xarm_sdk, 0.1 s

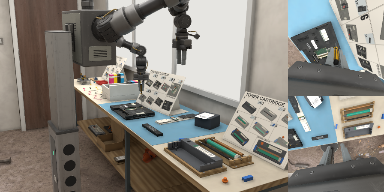R 449 -290 1242, 0 0 -100, -1 -100 0, 30. L 566 365 956, 0 0 -100, 81 -58 0, 14. Base. Camera -498 -1609 1457, 47 85 -24, 88 -48 0
right.set_servo_cartesian([449.4, -290.5, 1241.8, 179.9, -0.1, -0.3])
right.set_gripper_position(231)
left.set_servo_cartesian([565.5, 364.9, 955.6, 179.9, -0.2, 54.6])
left.set_gripper_position(105)
base.move(0.0, 0.0, 0.0)

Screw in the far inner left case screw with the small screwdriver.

right.set_servo_cartesian([449.2, -290.6, 1241.5, 180.0, -0.1, -0.3])
left.set_servo_cartesian([566.6, 364.4, 955.4, 179.9, -0.2, 84.1])
left.set_gripper_position(0)
